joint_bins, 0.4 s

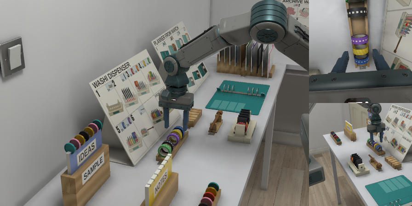R joints -34 51 -50 97 47 55 67, 602 3 852, 0 0 -100, 98 -19 0, 56. Torso joints 483. Camera 428 1382 1515, 16 -91 -38, -98 -17 -1

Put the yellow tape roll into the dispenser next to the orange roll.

132 136 136 130 135 118 123 129 128
